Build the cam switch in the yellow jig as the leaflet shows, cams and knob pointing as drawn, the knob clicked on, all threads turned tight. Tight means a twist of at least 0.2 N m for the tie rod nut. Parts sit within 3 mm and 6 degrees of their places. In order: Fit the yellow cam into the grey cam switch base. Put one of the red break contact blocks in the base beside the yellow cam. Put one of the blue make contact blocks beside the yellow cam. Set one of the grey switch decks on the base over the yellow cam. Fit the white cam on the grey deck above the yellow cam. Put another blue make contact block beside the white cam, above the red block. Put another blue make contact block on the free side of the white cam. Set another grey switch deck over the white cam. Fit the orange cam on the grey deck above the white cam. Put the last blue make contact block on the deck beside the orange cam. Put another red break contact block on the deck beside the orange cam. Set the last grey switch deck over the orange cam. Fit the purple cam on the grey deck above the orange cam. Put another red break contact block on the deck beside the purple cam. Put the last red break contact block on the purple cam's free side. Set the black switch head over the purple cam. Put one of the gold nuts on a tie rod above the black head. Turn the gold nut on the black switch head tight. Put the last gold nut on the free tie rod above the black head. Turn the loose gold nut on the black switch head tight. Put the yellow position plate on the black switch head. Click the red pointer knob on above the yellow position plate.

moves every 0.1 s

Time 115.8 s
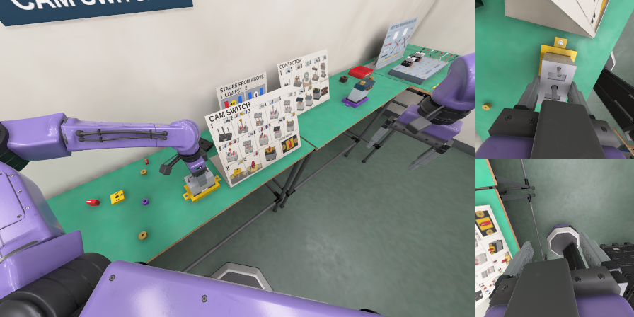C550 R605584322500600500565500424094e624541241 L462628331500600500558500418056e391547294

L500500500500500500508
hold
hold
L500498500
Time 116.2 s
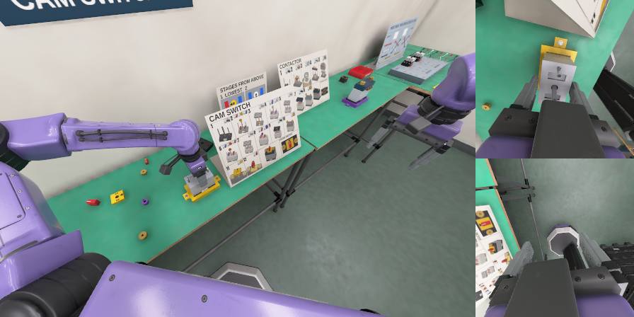C550 R605585322500600500565500424094e624541241 L462628331500600500558500418064e391547294

L500488500
L500475500e498494494
L499463500e497490491
L497458498500502500500e496490489
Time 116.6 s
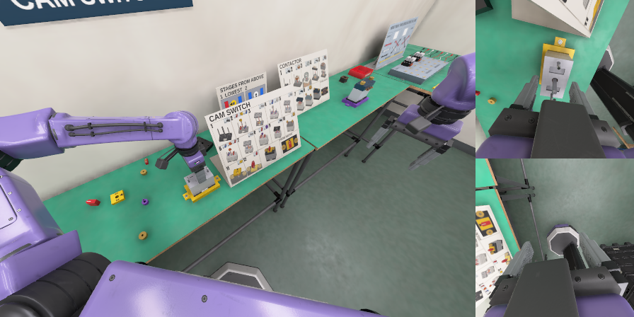C550 R605585322500600500565500424094e624541241 L462619331500600500558500418064e390546293

L490467491500508499500
L480484482501517498471
L465506472501528496500
L453522465502538495500
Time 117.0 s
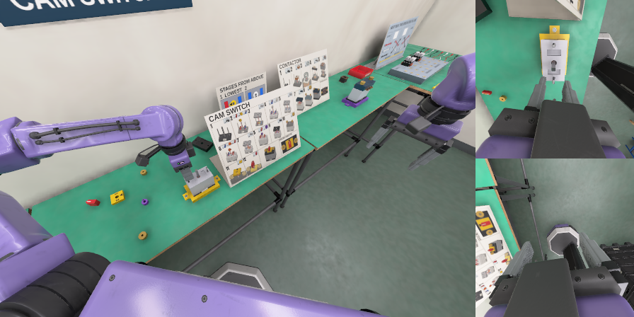C550 R605585322500600500565500424094e623541241 L454615325504600501538499408035e382549285

L444532465502544494500
L439536469501546493500
L435536479500546493500
L432535487499547494500
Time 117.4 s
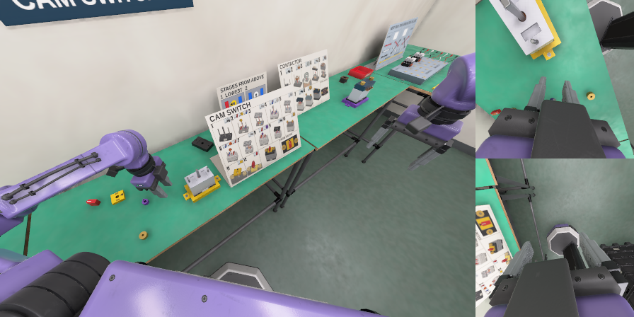C550 R606584322500600500565500424094e624541241 L437624316512599499493500400035e368578261

L433532493498547495500
L437529496497545495500
L450523498497537496500
L464517499497528497500
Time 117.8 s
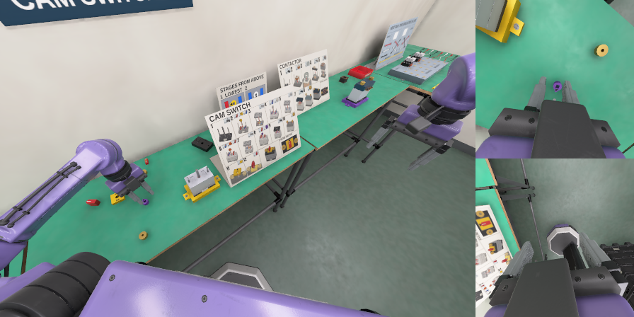C550 R605584322500600500565500424094e624541241 L414635315516598489440501420035e369593246

L480509499499516499500
hold
L497501500
hold
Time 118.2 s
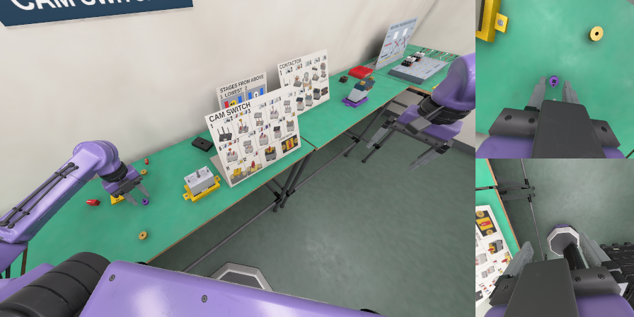C550 R605585322500600500565500424094e624541241 L410637314516598486433500426035e369595245

hold
hold
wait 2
L500509500
L500518500
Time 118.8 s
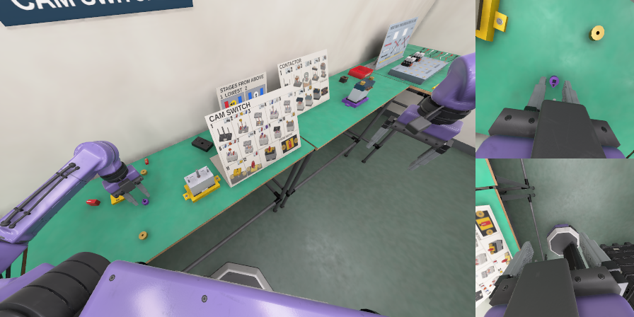C550 R605585322500600500565500424094e624541241 L410638315515598486433500426035e369595245

L500523500499499500500
L500521500
L500514500500499500500
hold
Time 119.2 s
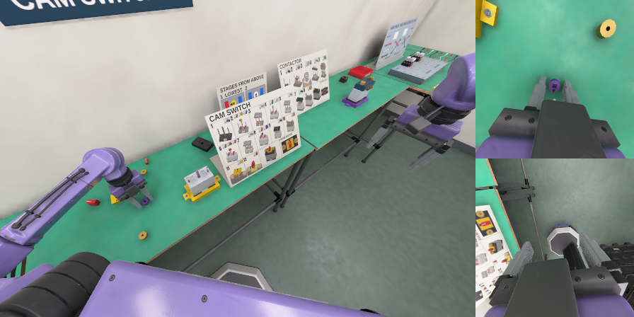C550 R605585322500600500565500424094e624541241 L410645315515598486433500425035e370596245

hold
hold
hold
L500500500500500500465
hold
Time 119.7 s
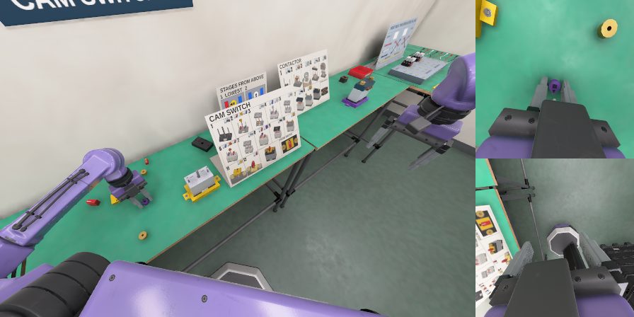C550 R605585322500600500565500424094e624541241 L410645315516598486434500425020e370597245

hold
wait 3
L500488500
L500476500
L504467501500497500500
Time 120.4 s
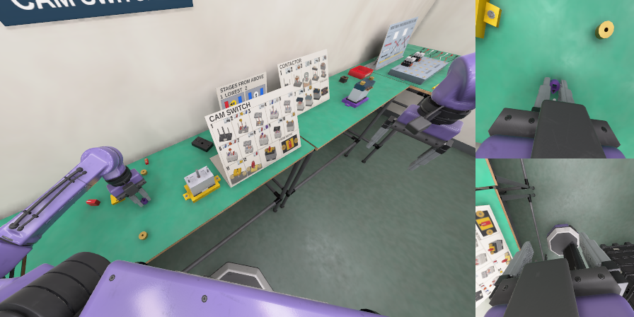C550 R605585322500600500565500424094e624541241 L410642315516598486434500425020e370596245

L508465502500491500500
L515466505500481500500
L521469507500470500500
L527473509499458500500
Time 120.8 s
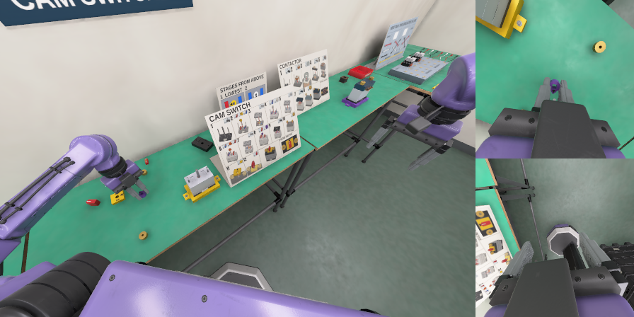C550 R605585322500600500565500424094e624541241 L414630316518598490449500414020e368590247

L529477510500449500500
L531479511500443499500
L531481512500441499500
L532482512500441499500
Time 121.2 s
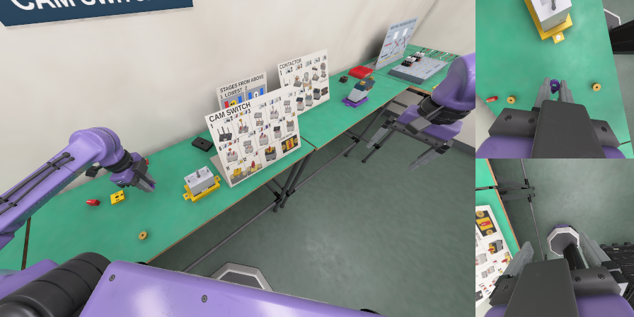C550 R605585322500600500565500424094e624541241 L425622320520598502510500401020e367585251

L532484512500441499500
L532484512500441500500
L532485512500441499500
L532486511500441499500
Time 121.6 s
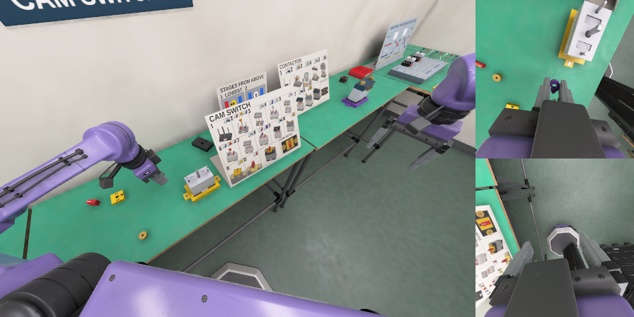C550 R605585322500600500565500424094e624541241 L436617324514598514572500430020e368577260

L532486511501440499500
L532486510501440500500
L532487510500440500500
L532488509500442499500
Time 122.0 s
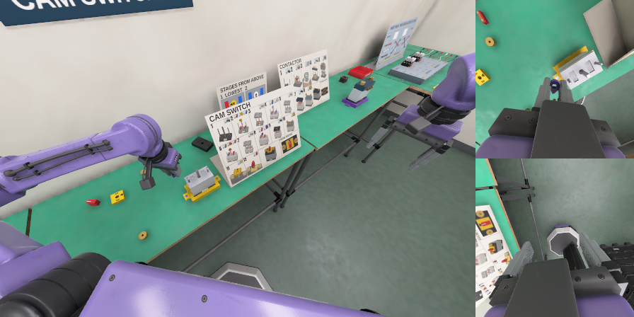C550 R605584322500600500565500424094e624541241 L447612328500598520600501494020e373563275

L532489509501445499500
L533491508501454499500
L532495508501464500500
L525503507500477500500
